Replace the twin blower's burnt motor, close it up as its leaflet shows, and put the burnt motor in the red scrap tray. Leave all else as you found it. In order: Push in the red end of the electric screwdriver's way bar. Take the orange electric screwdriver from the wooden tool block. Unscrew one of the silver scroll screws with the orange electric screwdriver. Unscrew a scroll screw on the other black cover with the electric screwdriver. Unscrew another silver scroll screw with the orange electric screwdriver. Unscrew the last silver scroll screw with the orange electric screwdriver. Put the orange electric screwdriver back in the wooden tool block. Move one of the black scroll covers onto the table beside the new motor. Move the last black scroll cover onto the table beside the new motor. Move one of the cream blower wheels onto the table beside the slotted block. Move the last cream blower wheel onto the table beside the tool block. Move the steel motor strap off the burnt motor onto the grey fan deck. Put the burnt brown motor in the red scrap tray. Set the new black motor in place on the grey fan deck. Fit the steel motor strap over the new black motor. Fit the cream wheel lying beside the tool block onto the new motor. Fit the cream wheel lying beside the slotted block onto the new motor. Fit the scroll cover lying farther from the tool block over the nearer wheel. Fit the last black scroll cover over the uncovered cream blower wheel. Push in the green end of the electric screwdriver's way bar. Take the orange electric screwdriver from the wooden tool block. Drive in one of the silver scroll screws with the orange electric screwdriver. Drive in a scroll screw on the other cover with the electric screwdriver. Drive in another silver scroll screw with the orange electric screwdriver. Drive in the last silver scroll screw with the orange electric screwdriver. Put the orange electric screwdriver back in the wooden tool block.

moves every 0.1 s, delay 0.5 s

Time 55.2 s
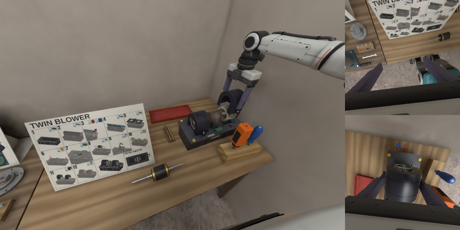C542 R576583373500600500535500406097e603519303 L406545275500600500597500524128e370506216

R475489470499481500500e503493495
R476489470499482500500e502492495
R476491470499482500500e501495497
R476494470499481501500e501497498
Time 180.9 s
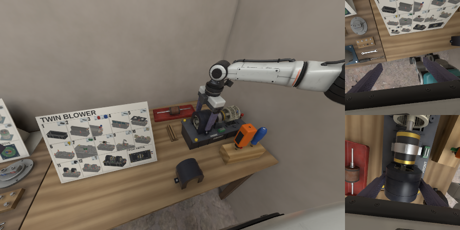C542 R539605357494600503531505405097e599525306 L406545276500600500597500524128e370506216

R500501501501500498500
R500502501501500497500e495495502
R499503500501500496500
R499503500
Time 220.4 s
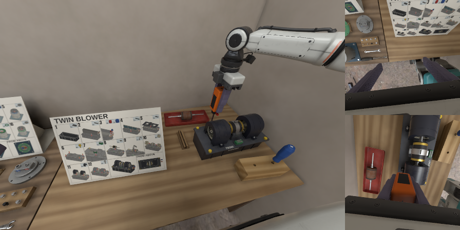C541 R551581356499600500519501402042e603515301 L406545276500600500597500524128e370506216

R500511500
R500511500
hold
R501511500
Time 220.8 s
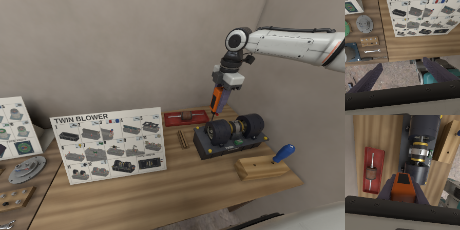C541 R551582356499600500519500402042e603515302 L406545276500600500597500524128e370506216

R501511500
hold
hold
R500510501
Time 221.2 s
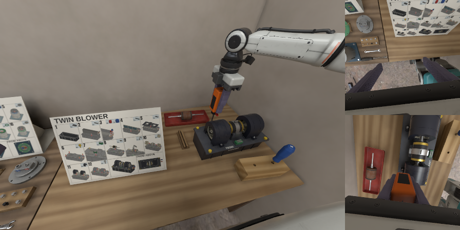C541 R551582356499600500519501402042e603516302 L406545276500600500597500524128e371506216

hold
hold
hold
hold
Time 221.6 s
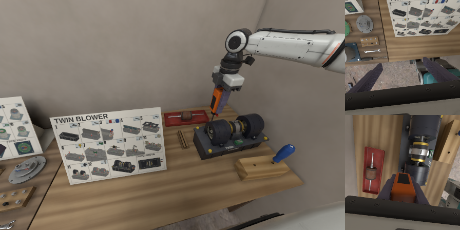C541 R551582356499600501519501402042e604516302 L406545276500600500597500524128e371506216

hold
R501506500
R501504500
R501502500
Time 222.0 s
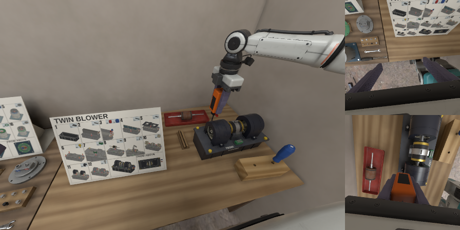C541 R551583356499600500519500402042e603516302 L406545276500600500597500524128e371506216

R500500500
R500498500500502501500
R500497500500500500500
R500497500500499500500
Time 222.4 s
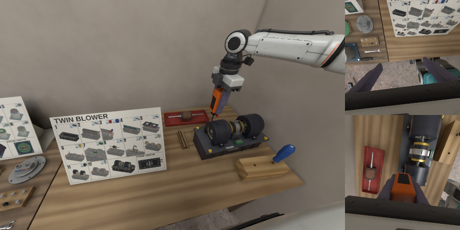C541 R551583356499600500521500402042e604516301 L406545276500600500597500524128e371506216

R500496500500499500500
R500495500500499500500
R500495500500499500500
R500498500500499500500
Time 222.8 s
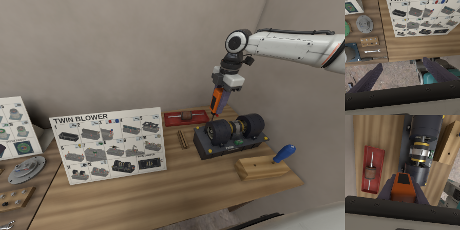C542 R551583355499600500521500402042e604516301 L406545276500600500597500524128e370506216

R500499500
hold
hold
hold
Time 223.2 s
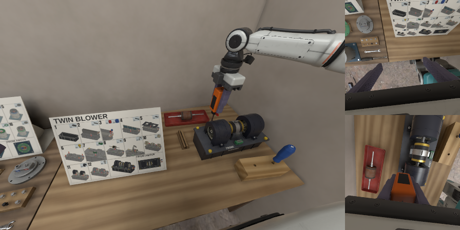C542 R551582356499600500523500403042e604516301 L406545276500600500597500524128e370506216

hold
R500500499
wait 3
R500494500500501500500
R501488500500502500500
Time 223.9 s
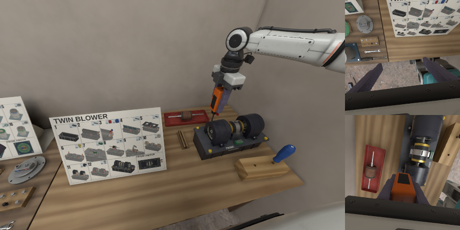C542 R551582356499600500524500403042e604516301 L406545276500600500597500524128e370506216

R505482502500503500500
R512481506500504500500e501492496
R526487513e505497495
R538495518e507501495
R545499518
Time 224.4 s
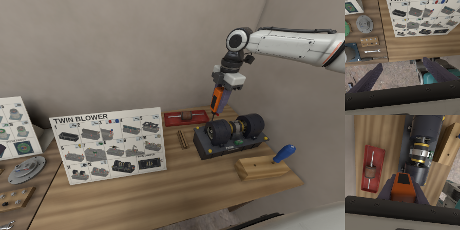C542 R551581355499600500523500403042e604516301 L406545276500600500597500524128e370506216

R546499515
R547499510
R547499506
R545501502
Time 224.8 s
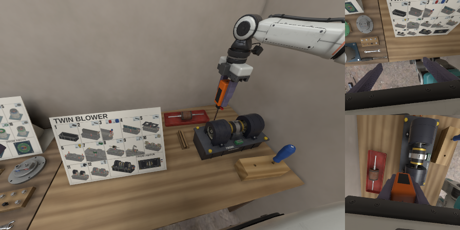C542 R558574359499600500519500402042e605514300 L406545276500600500597500524128e371506216

R539503500e510502492
R524509500
R509514500
R502514500
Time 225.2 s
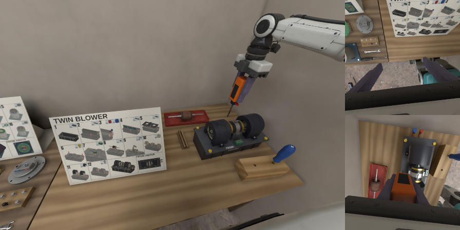C542 R578574365498600500519500402042e609516297 L406545276500600500597500524128e370506216

R500511500
R499509500
R500509500
R500509500
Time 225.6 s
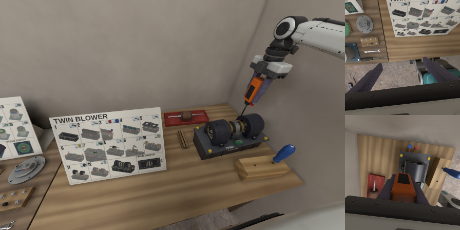C542 R594577365498600500519500402042e613518293 L406545276500600500597500524128e370506216

hold
R501510500
hold
R501510500
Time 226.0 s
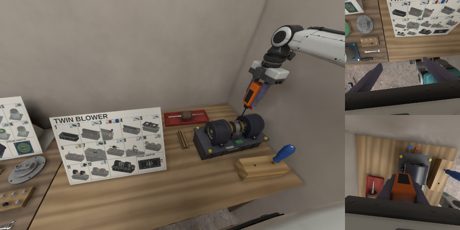C541 R595581366499600500518501402042e614520293 L406545276500600500597500524128e371506216

R501511500
hold
hold
R501511500
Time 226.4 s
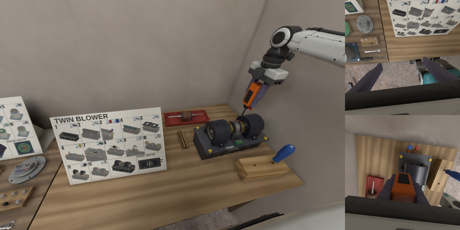C541 R595581366499600501519501402042e615520293 L406545276500600500597500524128e371506216

hold
R501511500
hold
R501511500
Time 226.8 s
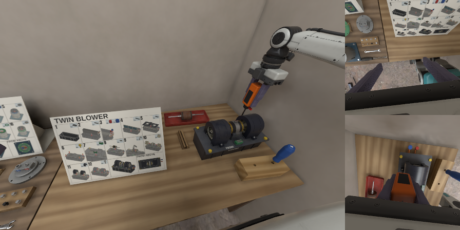C541 R595582366499600501519501402042e615520293 L406545276500600500597500524128e371506216

hold
R501511500
hold
hold
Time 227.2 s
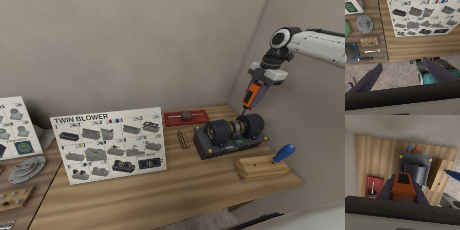C541 R595582366499600501519501402042e615521293 L406545276500600500597500524128e371506216

hold
hold
hold
hold
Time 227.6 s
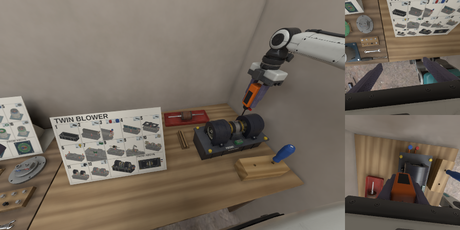C541 R595583366499600501519501402042e615521293 L406545276500600500597500524128e371506216

hold
R501506500
R501504500
R500502500
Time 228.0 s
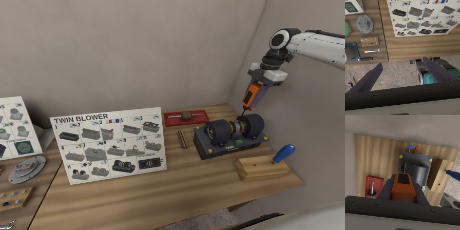C541 R595583366499600500519501402042e615521293 L406545276500600500597500524128e371506216

R500500500
R500499500500501500500
R500498500500500501500
R500497500500500501500
R500496500500499500500
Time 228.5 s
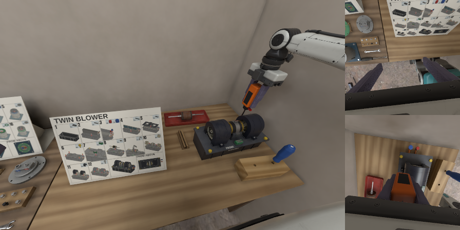C541 R595583366499600500520501402042e615521293 L406545276500600500597500524128e371506216

R500495500500499500500
R500495500500499500500
hold
hold
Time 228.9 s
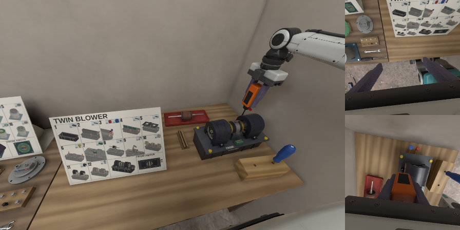C542 R594583365499600500522500402042e615521293 L406545276500600500597500524128e370506216

R500499500
hold
R499498499
R499493500
